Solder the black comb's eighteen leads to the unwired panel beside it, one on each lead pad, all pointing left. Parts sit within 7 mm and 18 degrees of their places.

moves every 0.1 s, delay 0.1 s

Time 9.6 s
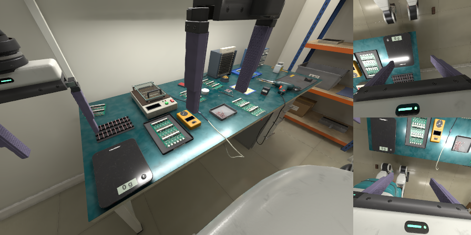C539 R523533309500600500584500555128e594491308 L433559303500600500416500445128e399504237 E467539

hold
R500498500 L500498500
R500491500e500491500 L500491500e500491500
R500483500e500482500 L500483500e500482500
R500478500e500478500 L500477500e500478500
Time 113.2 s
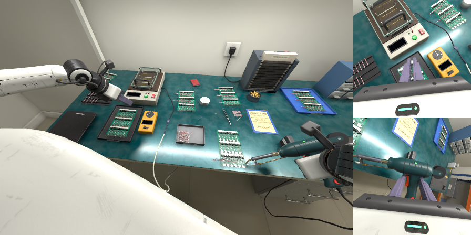C550 R613601294554576536579440508046e626518223 L438611372523587543588500452007e375536289 E527550

L439499520504485499500e492504479
L437500520504485499500e494502482
L435501521504485500500e496501488
L435501521503485500500e498501493
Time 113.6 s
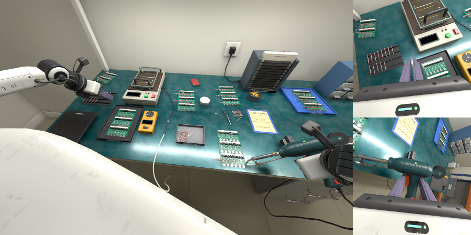C550 R613601294554576536579440508046e626518223 L411611381515584552596500473007e372537279 E527550

L439505519503487500500
L449511516503490500500
L463516511502494500500
L481519506501497501500
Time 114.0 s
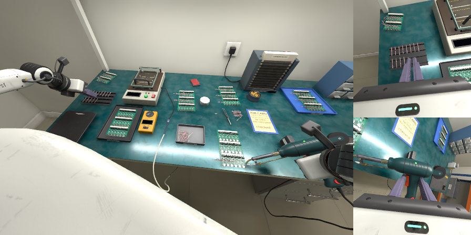C550 R613601294554576536579440508046e626517223 L386614388506582557600500490007e371537278 E527550

L495517502
L500509500
hold
hold
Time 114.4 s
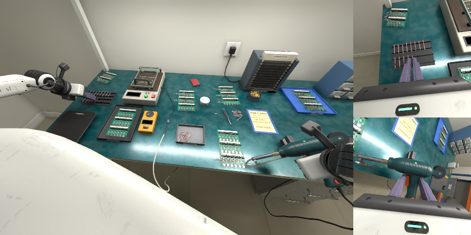C550 R613601294554576536579440508046e626517223 L383620389504582557600501492007e372537281 E527550

hold
hold
R500499500501500500504 L501505503500500499500
L502509506
L503510507
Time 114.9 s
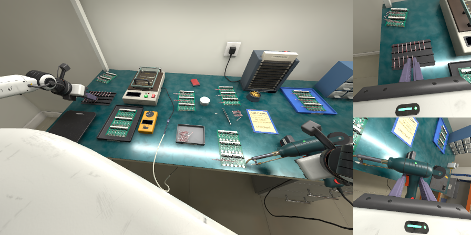C550 R613600294554576536579440508046e626518223 L384621390505582557600500492007e373537282 E527550

L501509506
R499499500500500500504 L500506503
hold
R500499500500500499504
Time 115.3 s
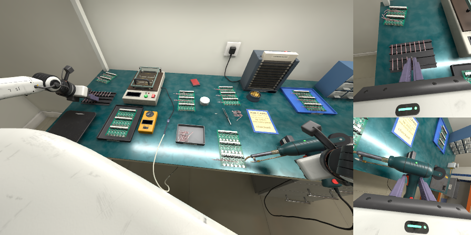C550 R613601294554576536580440508044e626518223 L384624392505582557600500492007e374537286 E527550

L501500500500500500497
R500500500500500500500
hold
hold
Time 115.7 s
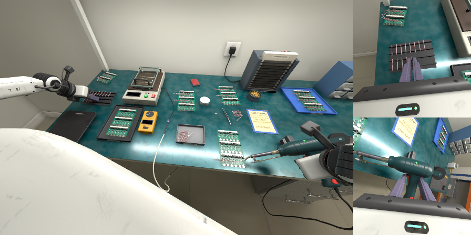C550 R613601294554576536579440508044e626518224 L384624392505582557600500492007e374537286 E527550

hold
hold
L500499500
L499496498500500500497
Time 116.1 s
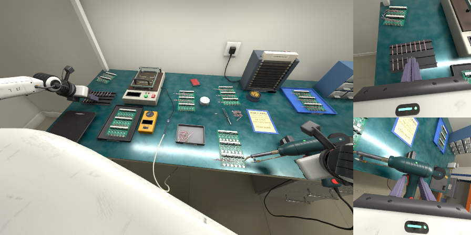C550 R613601294554576536579440508044e626518223 L384624392505582557600500492001e374537286 E527550

L499492495
L499492494
L499493494500500500504
L500495497
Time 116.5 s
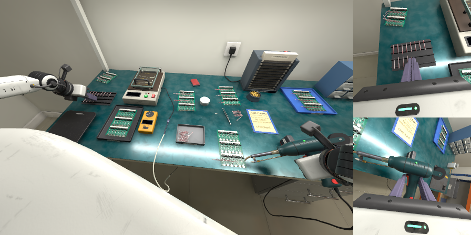C550 R613601294554576536579440508044e626518224 L384621390505582557600500492001e373537283 E527550

hold
hold
hold
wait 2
L500491499
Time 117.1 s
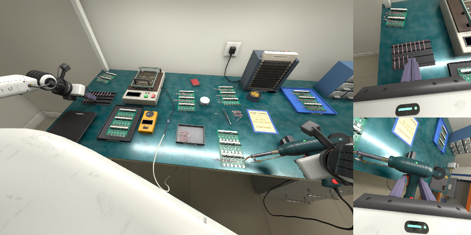C550 R613601294554576536579440508044e626518223 L384621390505582557600500492001e373537282 E527550

L504482498499501500500
L519479494499505500500e498503492
L537481489498509500500e497503491
L552488484497511500500e499501497
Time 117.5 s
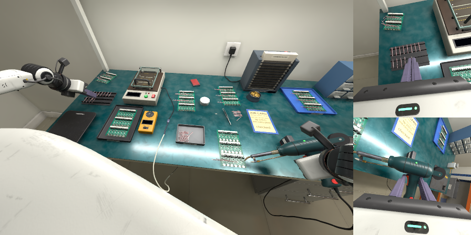C550 R613601294554576536579440508044e626518224 L390614388507582556599500487001e372537279 E527550

L561495480496513501500e501500503
L565498480497515501500
L564500480497515501500
L563501479496516501500
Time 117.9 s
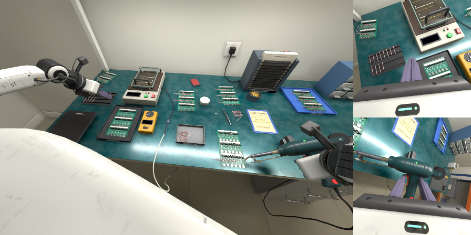C550 R613601294554576536579440508044e626518224 L417611379517585550594501467001e372537280 E527550

L561501479496516501500
L559501479496515501500
L557501479497515501500
L555501478497516501500
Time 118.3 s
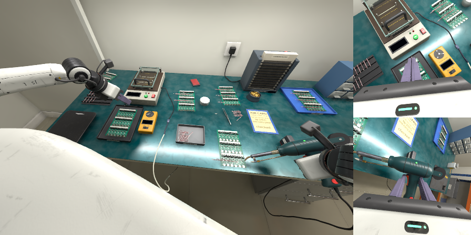C550 R613601294554576536579440508044e626518224 L443611370525588540584501446001e375536289 E527550

L554500477497516502500
L553500475497516502500
Re500501500 L552501475497515502500e522495530
L551501474497515502500
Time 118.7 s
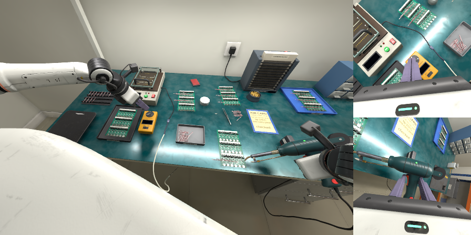C550 R613601294554576536579440508044e626518224 L467612360531591529569500427001e382536301 E527550

L551499473498516502500
L550501471498515503500
L550500471498515503500
L549500469498516503500e541495529
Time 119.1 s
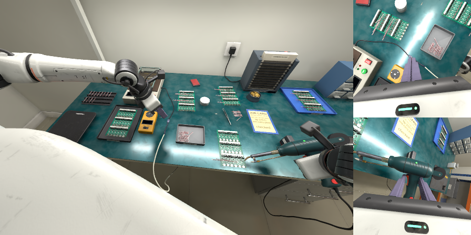C550 R613601294554576536579440508044e626518223 L490612348532593519550501413001e395534315 E527550

L549500468498516502500e545495527
L549500466498515503500e548495524
Re499499499 L549501464498515503500e552497523
L550500464499515503500e555498518
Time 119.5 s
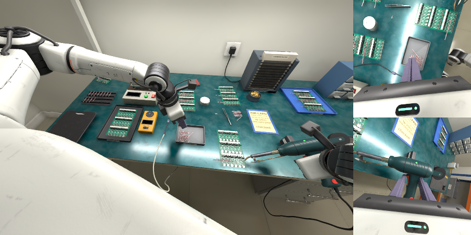C550 R613600294554576536579440508044e626517223 L512611334530595509528500404001e415531327 E527550

R499497500e500497501 L551499462500515502500e560497513
L552501461500515503500
L553501461499515503500
L554503462499514502500
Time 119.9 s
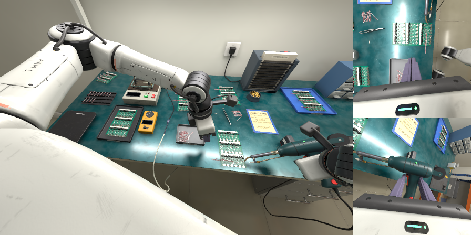C550 R613601294554576536579440508044e626518224 L535612317526596502505500400001e442531333 E527550

L552508465500512502500
L546515473501507501500
L539520482e540512487
L527520491500500499500e526510490
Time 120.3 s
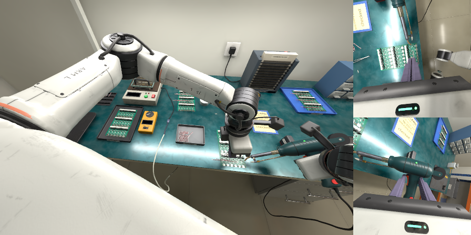C550 R613601294554576536579440508044e626518224 L556617303523597498491500400001e469535330 E527550

L515516498500500499500
L507509501
hold
hold
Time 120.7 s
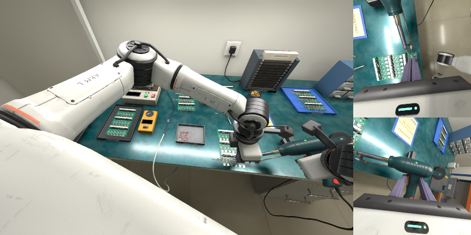C550 R613600294554576536579440508044e626517223 L563622302523597498491500400001e478538326 E527550

hold
hold
R500499500500500500490
hold
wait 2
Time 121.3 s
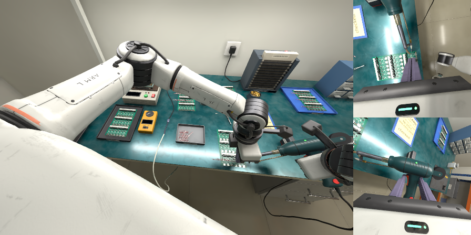C550 R613600294554576536579440508044e626517223 L563622302524597498491500400001e478538327 E527550

hold
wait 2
R509499503
R519499505500501500500e507508488
R524500505501507503500
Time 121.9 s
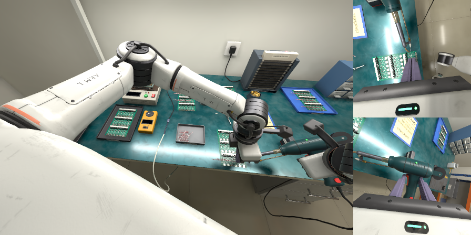C550 R616600295554576536579440508044e626518222 L563622302524597498491500400001e478538327 E527550

R526501504503514506500
R525501505503517508500
R523499505503517508500
R522499504503516508500
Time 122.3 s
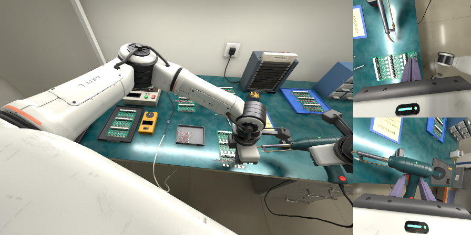C550 R627602297553581527585448489044e628522219 L563624302524597498491500400001e478539326 E527550

R521500504503516507500
R520500504503517507500
R519500504503517508500
R519499504503517508500
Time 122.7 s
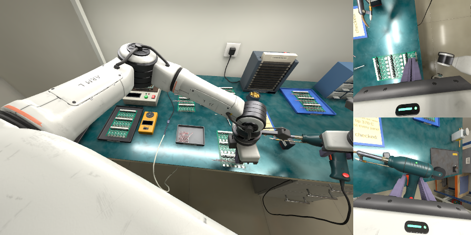C550 R636603299548586517584459465044e628523220 L563624302524597498491500400001e478539326 E527550

R519499503503517507500
R518500504503516507500
R518500504503516507500
R518499504503517507500
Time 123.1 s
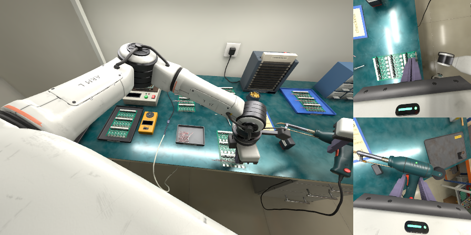C550 R645603301540591509577471443044e628524222 L563624302524597498491500400001e478539326 E527550

R518499504503517507500
R519501504503516507500
R519502505503516507500
R518504505503517508500
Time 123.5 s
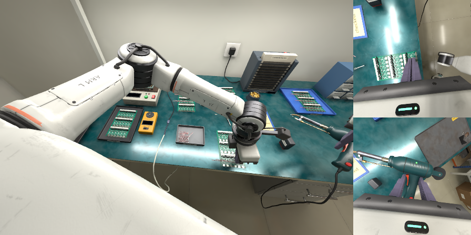C550 R653604303531595503562482423044e627526226 L563624302524597498491500400001e478539326 E527550

R517506505503517507500
R516511504503516507500
R514514505503516507500
R511519504503517507500
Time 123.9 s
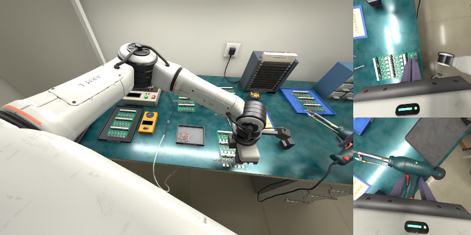C550 R660608305519598500542492409043e624530233 L563624302524597498491500400001e478539326 E527550

R507523503503516506500
R504529501502512505500
R502532500502507503500
R501528500501503501500
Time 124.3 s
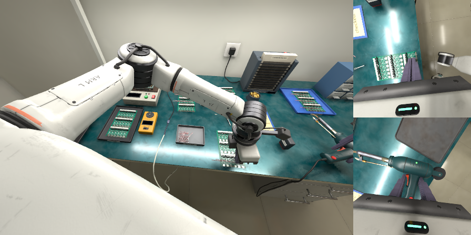C550 R663620306509600500522499403043e621538241 L563624302524597498491500400001e478539326 E527550

R500519500
R500509501
hold
hold
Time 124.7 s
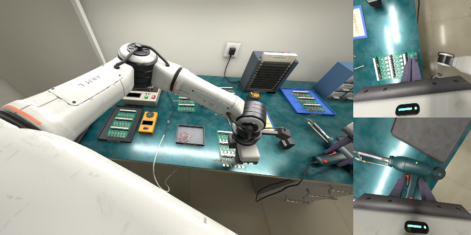C550 R663627306508600501521499402043e619543243 L563624302524597498491500400001e478539326 E527550

hold
R500500500500500499524
hold
hold
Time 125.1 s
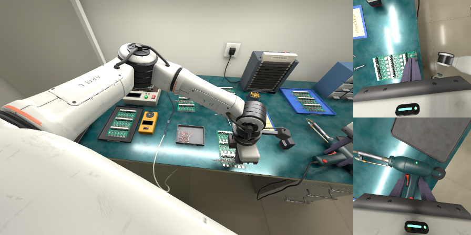C550 R663627306509600501521499402043e619543243 L563624302524597498491500400001e478539326 E527550

hold
hold
hold
hold
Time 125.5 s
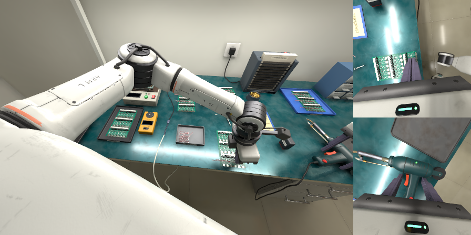C550 R663627306509600501521499402067e619543242 L563624302524597498491500400001e478539326 E527550

hold
hold
hold
hold
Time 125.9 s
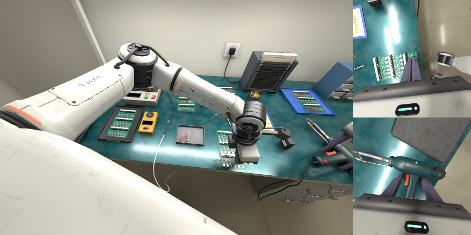C550 R663627306509600501521499402067e619543242 L563624302524597498491500400001e478539326 E527550

hold
hold
R500494500
R499486500
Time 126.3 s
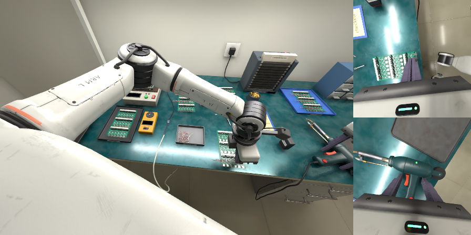C550 R663627306509600501521499402067e619543242 L563624302524597498491500400001e478539326 E527550

R498477500500502500500
R497473499500504501500
R498475499500506501500
R498481500501507500500
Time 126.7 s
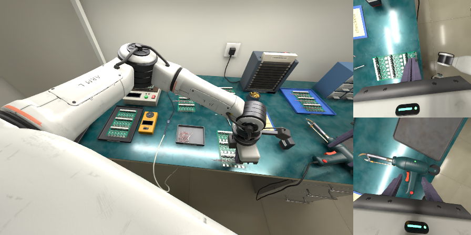C550 R662617306509600501517499401067e621538240 L563624302524597498491500400001e478539326 E527550

R499489500501505500500
R500496500
hold
hold
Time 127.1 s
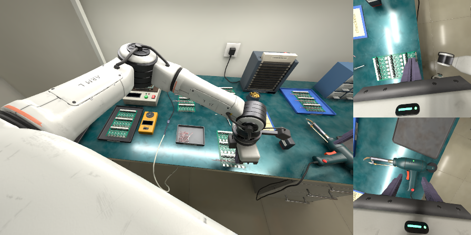C550 R662613306509600501511500401067e622535238 L563624302524597498491500400001e478539326 E527550

hold
R500508499500501500500
R501517499499502500500
R502525499
R502527500500501500500
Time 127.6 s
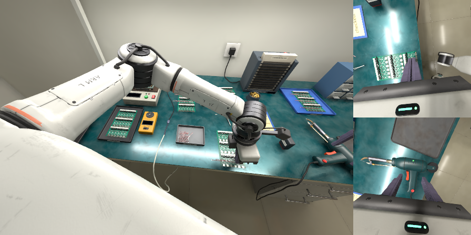C550 R662617305509600500509500400067e621537240 L563624302524597498491500400001e478539327 E527550

R502524500
R502518501
R501509501
hold
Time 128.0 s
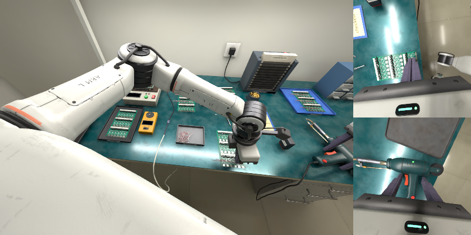C550 R663627305508600500508499400067e619543243 L563624302524597498491500400001e478539326 E527550

R500500499
hold
hold
R500500500500500500460
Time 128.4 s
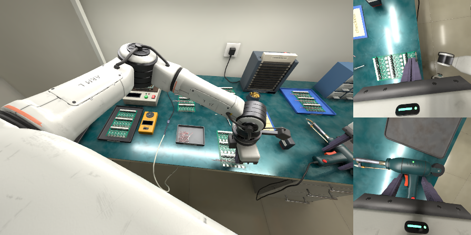C550 R663628305509600500508500400067e619543242 L563624302524597498491500400001e478539326 E527550

R500500500500500500460
R500500500500500500460
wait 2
R500500500500500500460
R501500500500500500490
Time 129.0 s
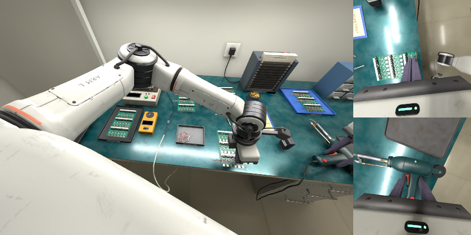C550 R663628305509600500508499400043e619543242 L563624302524597498491500400001e478539326 E527550

R500500500500500500490
R500499500501500500490
R500493500
R500485500
